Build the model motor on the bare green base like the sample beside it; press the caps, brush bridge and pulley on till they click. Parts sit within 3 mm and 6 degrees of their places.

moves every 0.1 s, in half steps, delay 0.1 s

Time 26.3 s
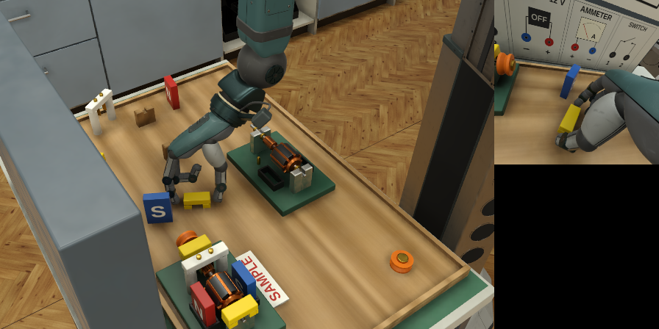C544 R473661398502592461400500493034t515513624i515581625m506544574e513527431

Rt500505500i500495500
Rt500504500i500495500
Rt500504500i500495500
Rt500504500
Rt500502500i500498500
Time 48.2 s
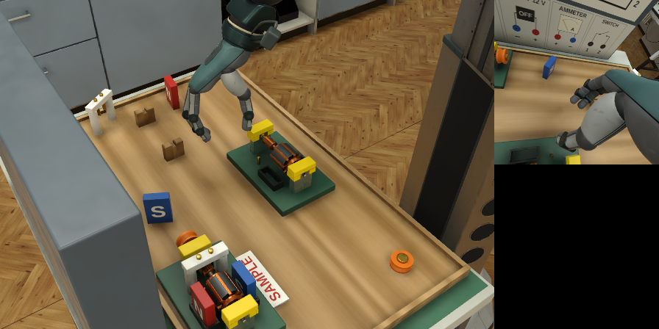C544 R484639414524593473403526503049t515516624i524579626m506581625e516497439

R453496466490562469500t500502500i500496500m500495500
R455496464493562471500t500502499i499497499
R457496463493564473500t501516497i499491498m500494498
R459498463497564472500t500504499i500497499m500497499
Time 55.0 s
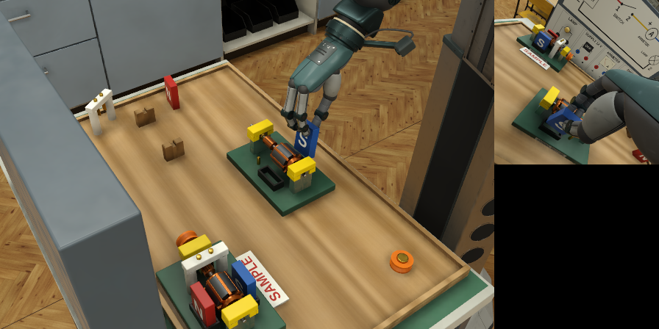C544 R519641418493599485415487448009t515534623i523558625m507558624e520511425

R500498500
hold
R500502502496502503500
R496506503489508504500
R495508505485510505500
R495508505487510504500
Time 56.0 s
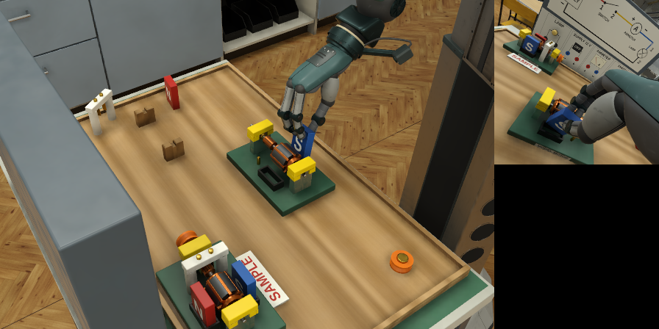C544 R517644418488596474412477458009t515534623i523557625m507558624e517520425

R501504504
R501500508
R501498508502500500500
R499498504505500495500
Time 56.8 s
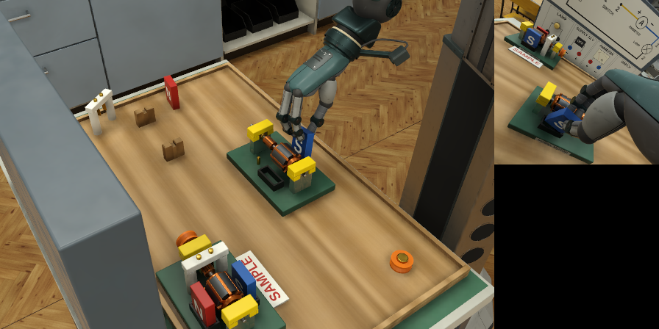C544 R517645419492598480412483456009t515533623i523557625m507558624e517518426

R494504489517488493500
R490506488518494485500
R490504490513498483500
hold
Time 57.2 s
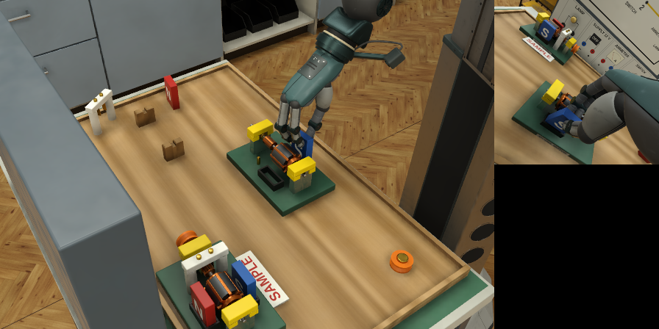C544 R517647417499600492416495447009t515533623i523557625m507558624e519511425

hold
hold
Rt501512497i499494498m499494498
Rt500504499i500498499m500498499
Rt500499500i500501500m500501500
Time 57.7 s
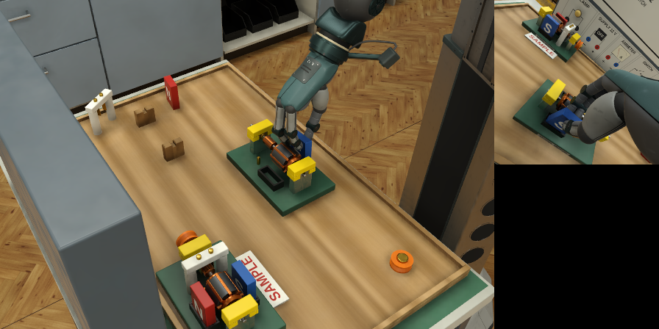C544 R516647417503600495416500447009t515533623i523557625m507558624e520509425

Rt500497500i500503500m500503500
Rt500495500i500505500m500505500
Rt500494500i500508500m500508500
Rt500496500
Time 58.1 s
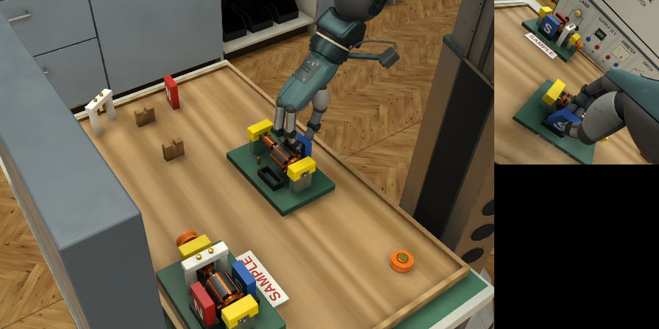C544 R516647417503600495415500447015t515530624i523560625m507561625e520509426

Rt500498501m499507501
Ri501503501m499507502
hold
R498500500i501503501m500506502
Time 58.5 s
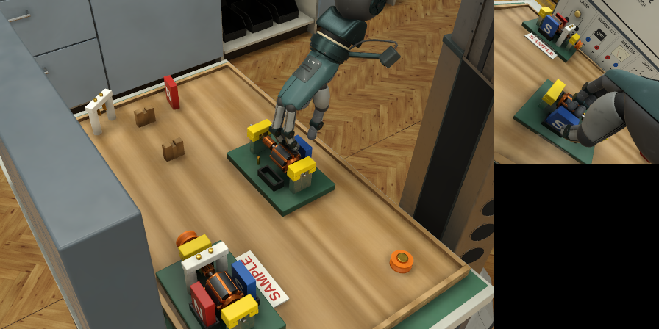C544 R516646417503600495416500447024t515526624i523566625m506565624e520508426

R498488498m500506502
R498476498m500506502
R500472500i500501500m500501501
R502476502i500499500m500497500
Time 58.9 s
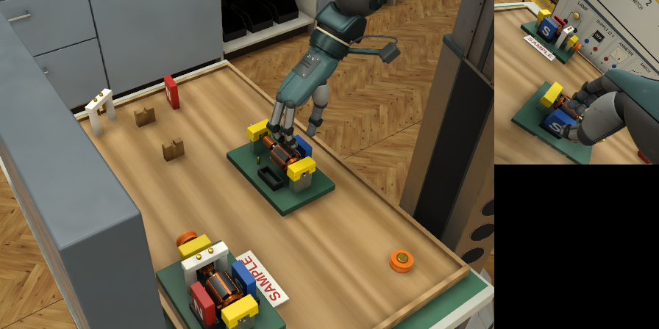C544 R516644417503600495415500447028t515526625i524568626m506571626e520506426

R500486502m500496499
hold
hold
R500500500
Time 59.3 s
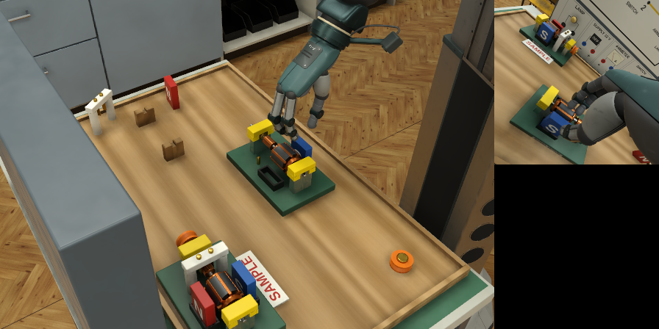C544 R516640417503600495415500447026t515526625i524568626m506568626e521502427

hold
hold
R477498516508502497500t500496500i500503500m500503500
R452494535515504493500
R432492551520506488500i500503500
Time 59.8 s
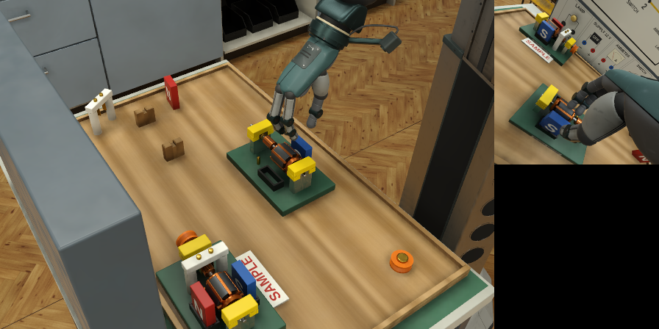C544 R514640418504600497415502447027t515526625i524568626m506568625e521501429

R423492557522506486500
R419490559519506484500
R418492562519506484500
R418494564517504483500
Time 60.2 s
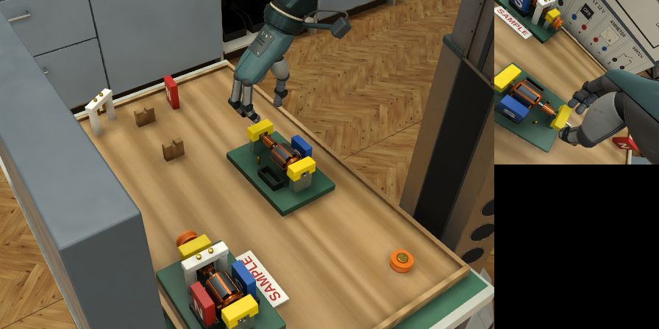C544 R502639428512599510414515451033t515522625i524571626m506571625e516494442

R418494566515504481500
R418494566513504479500
R418496564512504477500
R420496563510504478500
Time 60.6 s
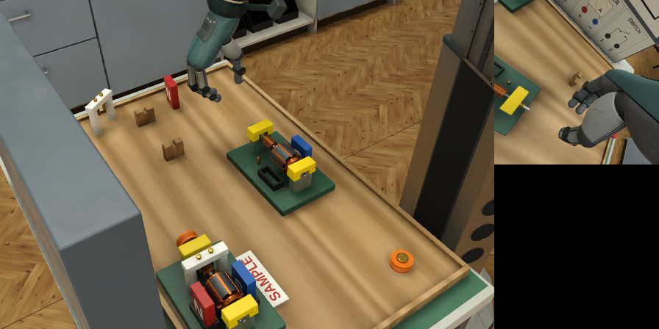C544 R483637444528593521416535458033t515522625i524571626m506571625e512493454

R420498565508504478500
R420502565506504479500
R424506561504504479500
R434512551503502481500
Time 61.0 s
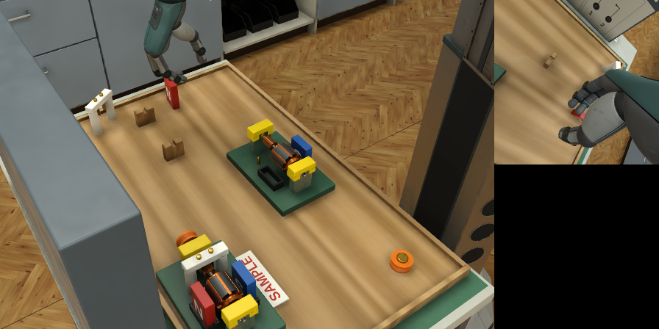C544 R468637456542587526421549463033t515522625i524571626m506571625e507500464

R448516540501500486500
R472512523501500492500
hold
hold
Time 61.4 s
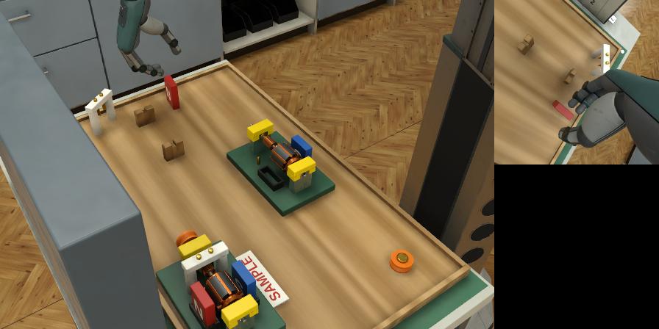C544 R455639466554580527429560465033t515522625i524571626m506571625e503512470

hold
hold
hold
R500518500
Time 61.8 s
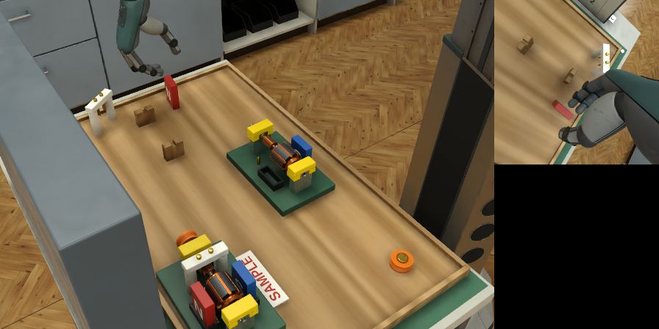C544 R455639466554580527428560465033t515522625i524571626m506571625e503512470

R500534498
R500538498
R500532500
R500528500
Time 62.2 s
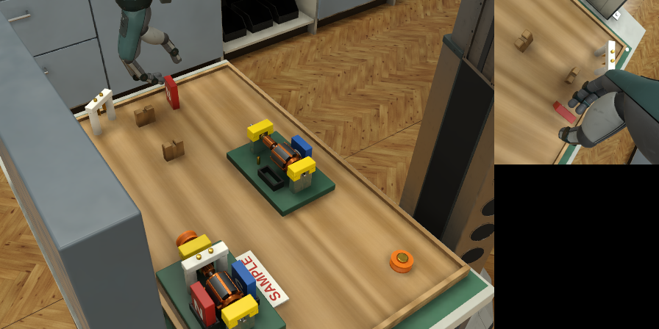C544 R455645466554580527428560465033t515522625i524571626m506571625e502517469

R500528500
R500528500
R500526500
R500516500
